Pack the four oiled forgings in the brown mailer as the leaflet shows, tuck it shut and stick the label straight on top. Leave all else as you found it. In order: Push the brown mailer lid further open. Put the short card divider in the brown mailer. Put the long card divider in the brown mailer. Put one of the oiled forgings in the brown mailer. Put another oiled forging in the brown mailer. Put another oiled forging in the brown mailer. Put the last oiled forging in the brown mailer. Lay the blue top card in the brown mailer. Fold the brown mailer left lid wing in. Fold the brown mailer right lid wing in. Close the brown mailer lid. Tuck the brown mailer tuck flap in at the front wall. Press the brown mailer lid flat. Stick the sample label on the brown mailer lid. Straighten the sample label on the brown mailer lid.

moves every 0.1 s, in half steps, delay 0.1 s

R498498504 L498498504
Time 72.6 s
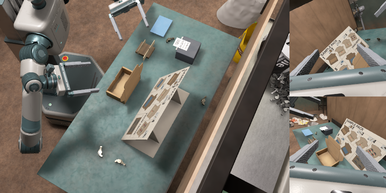C566 R442806410586540531533502406128e364849347 L487797462537522410410535472128e487849568

R499492502 L498492504
R499480502e502484501 L498480504e500484500
R497462503e502468501 L497462503e500466500
R497446503e500450500 L497446503e501450498
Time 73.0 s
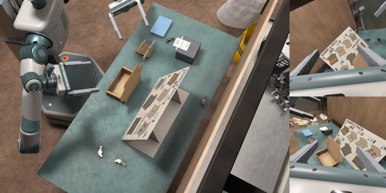C566 R442804409586540531533502406128e364848347 L488795462537522410410534472128e487848568

R497438503e494440498 L497438503e502444496
R498440504e494442498 L499440502e501446498
R498444504e500446500 L499444502e500448500
R498446504e502452501 L499448502e500452500
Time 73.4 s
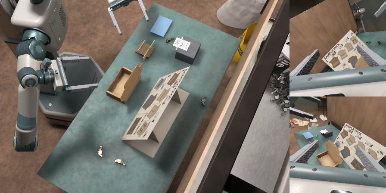C566 R442794410586540531533502406128e363838346 L487785462537522410410534472128e488838567

R498452504e506460502 L498454504e497458501
R497466501e508476506 L497466503e497470503
L497482503
hold
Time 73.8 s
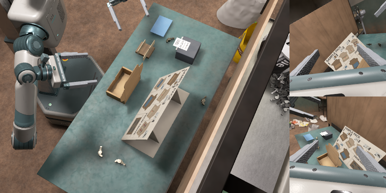C566 R442786410586540531533502406128e364830347 L487777462537522410410535472128e487830567

hold
R498496504
hold
hold
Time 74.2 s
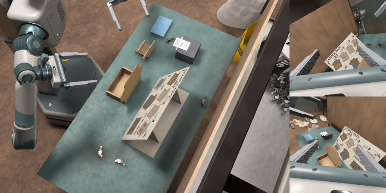C566 R442786409586540531533502406128e364830347 L487777462537522410410534472128e487830568

B497498498
B488491491
B475483482
B467477476
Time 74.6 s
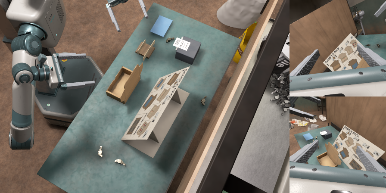C566 R438787407587541529531502405128e360830346 L484778459535522409410534474128e486829565

B466476476
B474481481
B487491490
hold
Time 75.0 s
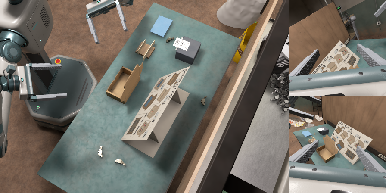C566 R412786394589539524525502403128e333830339 L462776442529522407409535480128e474829549

hold
hold
hold
hold
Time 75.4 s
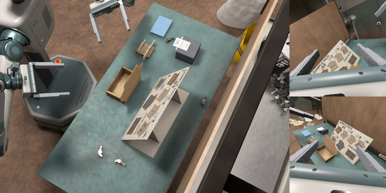C566 R416786395588540524525502403128e332829339 L466778444529522407408534480128e473830549

hold
hold
hold
hold
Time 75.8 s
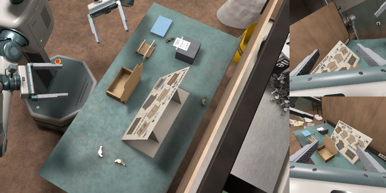C566 R415786395588540524525502403128e332830339 L464777443529522407408534480128e473829549

hold
R530514502498502506460 L480526518506494511460
R560530501498502510460 L466554535513488521460
R571540506497504512460 L461566540516486524460
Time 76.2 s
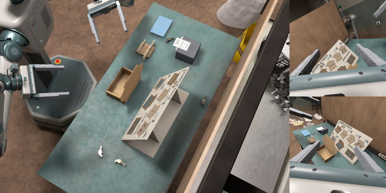C566 R418788395588542523525502403101e331829339 L463780444530525408408532479107e473829549

R563538511498504510460 L469564537514486523460
R555536514497504507460 L475560529513486521460
R550534515499502508460e483446493 L476558527513486521479
R550536515499502508464e502456494 L480558526514488519500e499500502
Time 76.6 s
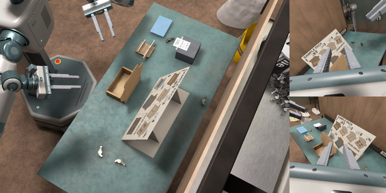C566 R429795396585548521522502403021e327819337 L458792450533537413406521473032e473830549

R547538517500502506500e535482495 L488560523514486519500e503492519
R547538522498502506500e568514498 L496562520514486519500e508486534
R548538525498502506500e589534500 L499564517512486518500e506478542
R548538525498502506500 L501566518512484518500e505486535
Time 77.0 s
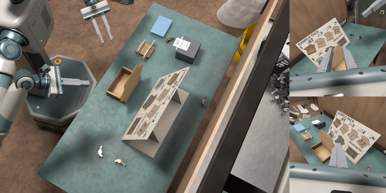C566 R438802399583552519521502402000e331815337 L456803454536548420407512466032e473829551

R559556535498504510500 L507588520516478524500e504488536
R572576550496504514500 L512616522520470530500e502498531
R581594566496506516500 L518638525524464532500e502496531
R578604574496506516500 L521648526524460532500e501494524
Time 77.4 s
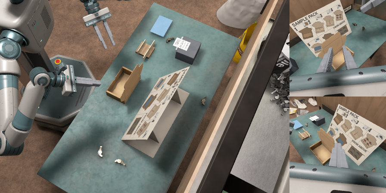C566 R450814405580558517519503402000e352823338 L457820457539561431412502453032e474827558

R564608581496506516500 L525646523524458530500e501490513
R551612584496508516500 L532644518523454527500e500504500
R542614585495508517500 L547634507523452523500e501500483
R538616585495508517500 L562626496522452520500e500502470
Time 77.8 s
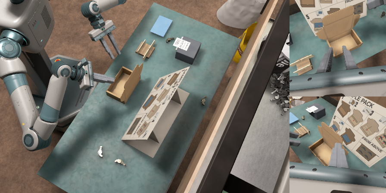C566 R461833419574566513515502401000e376835347 L463846460542577452428496431032e474826560

R542604572495506517500 L572606489521456517500e498508462
R547588559494506515500 L569586486516462513500e494518456
R538556538 L548554490511474509500
R520528519 L524526495
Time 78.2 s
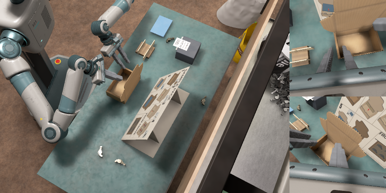C566 R470852431567573508511500401000e392845360 L475865458544586473449499414032e474828554

R504506506
R497498503500500500500
L497496501
R499498502
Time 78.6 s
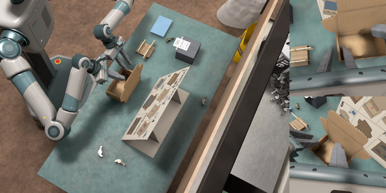C566 R471854432567574507510500401000e394847362 L477867457543587476452500412032e473829552

hold
hold
R498496504 L497494503
hold
hold
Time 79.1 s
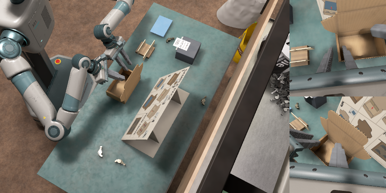C566 R471854432567574507510500401000e395847363 L477867457543587476452500413032e473829552

hold
L498520499
L499540497500502500500
L498556499
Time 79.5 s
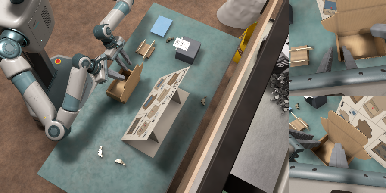C566 R471854432567574507510500401000e395847363 L477869457543587476451500413032e473829552

L499552502
L499536502
R501498498 L497516501498500499496
R521496487
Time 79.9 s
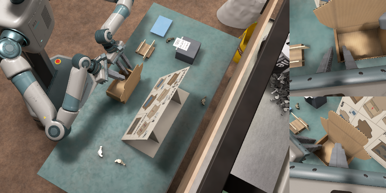C566 R471854432567574507510500401000e395847363 L477877457543587476451500413032e472835553

R541494474500502500500 L497500501500500500496
R558496466
R565498464 L499498502500500500496
R566506462
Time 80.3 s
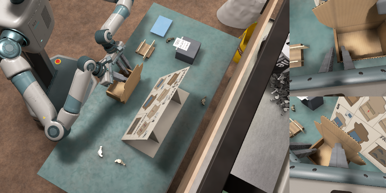C566 R479854427566574506510500400000e395846362 L477878457543587475451500413020e472835553

R565516464 L499496502500500500496
R560528466
R556538469 L498500504500500500496
R548550473 L498500504
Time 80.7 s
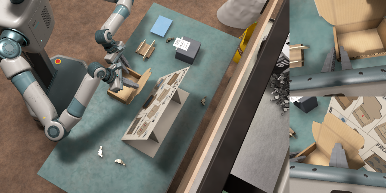C566 R490857421567574507510500400000e395847362 L477877457543587475451500413013e472835553

R540554478 L498500504500500500497
R525540487
L497500501500500500497
hold
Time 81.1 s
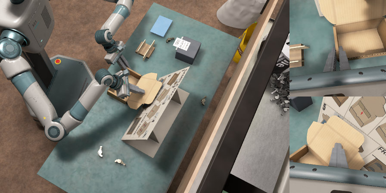C566 R497865417567574507510500400000e393850363 L477877457543587476451500413010e472835553

R499500502
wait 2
R483476510
R463452521
R437436537
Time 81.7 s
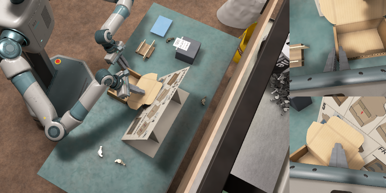C566 R497864417567574506510500400000e393850363 L477878457544587476451500413009e472835553

R422438546
R417444548
R426454543 L499498502500502500521
R448470530
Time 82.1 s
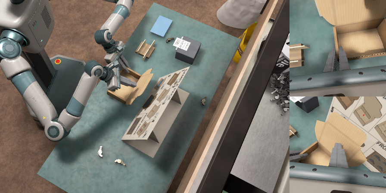C566 R485854424567574506509500400000e394847362 L477878457544587476451500413009e472835553

L499498502
hold
L499492502
L499466502
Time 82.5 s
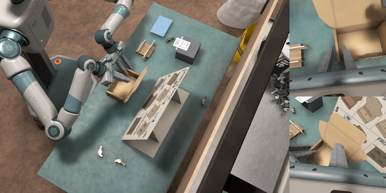C566 R478851427567574506509500400000e396845362 L477878457543587475451500413030e472835553

L500436506500504500500
L511428526506522502500
R496498509499498502530 L521440552512542507500
R487506540496486505500 L533460572518560510500
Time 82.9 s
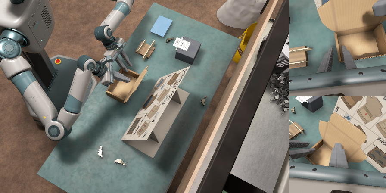C566 R478851427567574506510500400000e396845362 L477870458542587474447501415030e473830554

R478514578494472510500 L537474583518570510500
R472522614492458514500 L539486588515576511500
R473526636491450516500 L539492588513576510500
R493528647491444516500 L537494587510578508500
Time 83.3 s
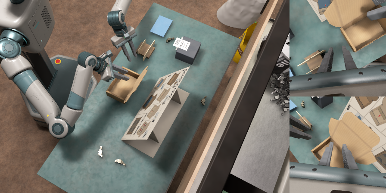C566 R475853438562578513524498403030e401845366 L484864471526592470418505443030e474823573

R518528648492442514500 L537496587505578509500
R543528641495440511500 L538502585500578506500
R560530631499440508500 L538508585496578505500
R582536610502442505500 L537516583491580505500
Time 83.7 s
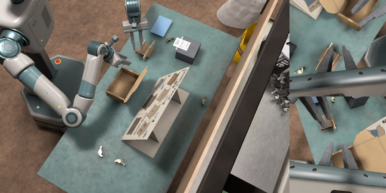C566 R478858464547584528556497417030e415845380 L491864487506594467401501487030e471821590

R598542587504444502500 L536520580490578504500
R602544562504450500500 L532522574488570504500
R591538542505458498500 L527520561488560502500
R558524522503474497500 L516512539493538501500
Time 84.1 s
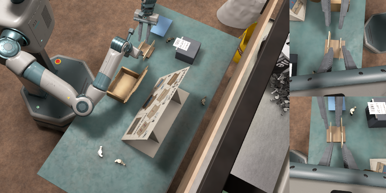C566 R494866481531585543581500441030e424844393 L498867501486592463406499534030e467824599

R527510507 L506504518
L498498504501506498500
hold
hold
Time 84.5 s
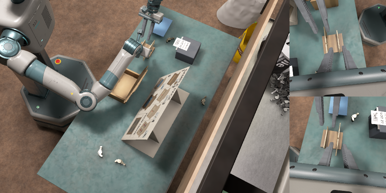C566 R501869485526584547587500451030e427844398 L500869507479590463413500549030e466825600

R498498499
hold
L497498497
R497498497
L497500497
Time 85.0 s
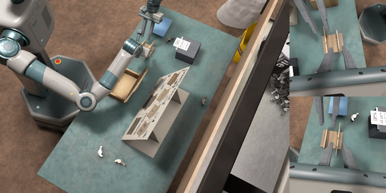C566 R501869485527584547587499451030e427844398 L500869507479591463413500549030e466825600

R497498497
hold
hold
L486498492
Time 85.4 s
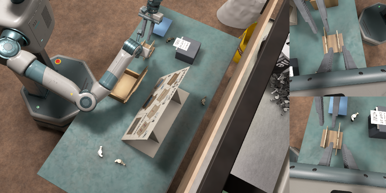C566 R501869484527584547587499451030e427844398 L500870506479591463413500549030e466825600

R496502498 L478504486
R496520498 L479522487
R494542500 L488542493
R496556498 L495556496
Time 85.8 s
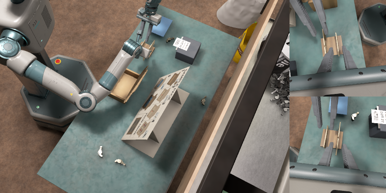C566 R501871484527584547587499451030e426845398 L498872504479591463413500549030e466826600

R496558498 L498556499
R496540498 L498536499
L496516498500498500500
hold
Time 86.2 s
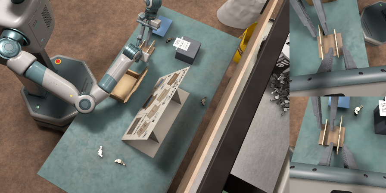C566 R501881484527584547587500451030e424850397 L498881504479591463413500549030e465831600

R498498499
hold
R498498499502500501470 L498498499500500500470
hold
